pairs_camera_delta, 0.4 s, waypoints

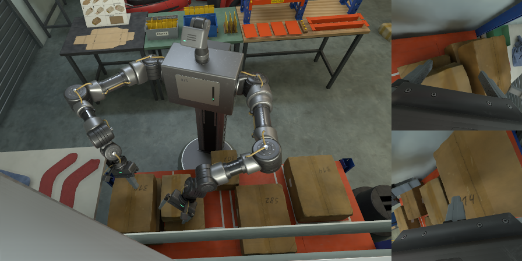R -276 252 1064, 38 80 46, -88 15 45, 0. L -100 363 1012, -48 68 55, -83 -55 -4, 110. Base. Camera 1318, -6 -54 -84

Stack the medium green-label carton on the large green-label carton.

R: position x=-144 y=+64 z=-5 rotation rx=+0.7 ry=-6.8 rz=-19.4 | L: position x=-127 y=-81 z=+17 rotation rx=+2.6 ry=-13.3 rz=-9.6 | base forward=+0 left=+0 turn_left=+0.0
